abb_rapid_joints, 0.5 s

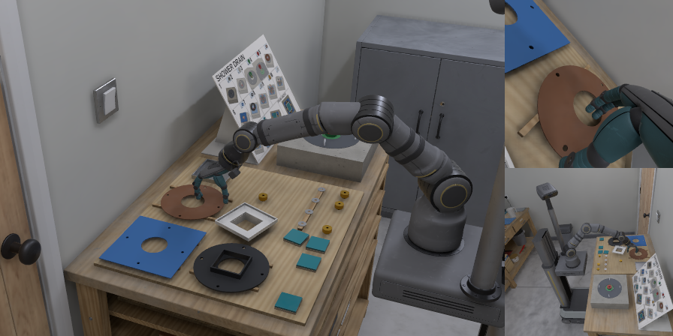R joints -29 41 -29 79 23 31 -4, 630 87 47, -5 0 -100, 100 -2 -5, 64, tips 12 1 105, 18 77 105, 3 78 105. Torso joints 507. Base. Camera 64 1361 947, 29 -81 -50, -94 -35 2
MoveAbsJ [-28.7,41.4,-28.9,79.3,23.4,30.6,-3.8], vmax, fine, tool0;
g_MoveTo 63.9;
Set_thumb [12.5,0.9,104.7];
Set_index [17.5,77.2,105.1];
Set_middle [3.4,77.5,105.2];
Set_torso [507.1];
Set_base [0.0,0.0,0.0];

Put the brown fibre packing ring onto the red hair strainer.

MoveAbsJ [-28.5,41.0,-28.8,79.8,23.5,30.3,-4.1], vmax, fine, tool0;
g_MoveTo 64.0;
Set_thumb [12.5,1.0,104.7];
Set_index [17.5,77.1,105.0];
Set_middle [3.5,78.1,105.2];
Set_base [0.0,-0.1,0.0];
